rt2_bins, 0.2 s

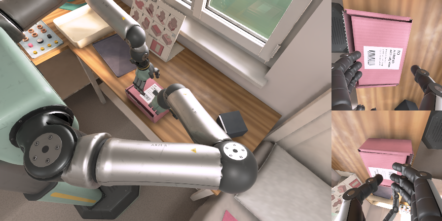R 464 -125 942, 23 42 -88, -97 -1 -26, 14, tips 0 -17 145, 23 20 148, 0 15 147, -23 15 146. L 507 5 933, 15 0 -99, 99 1 15, 100, tips 0 59 145, 23 -58 146, 0 -59 146, -23 -59 146. Base. Camera 148 -462 1696, 36 33 -87, 72 -69 3

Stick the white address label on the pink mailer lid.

0 121 97 146 128 128 128 227 128 128 128 128 126 128 128 128 128 128 128 128 125 159 141 128 128 128 52 128 128 128 128 128 128 128 128 128 128 129 128 128 128 128
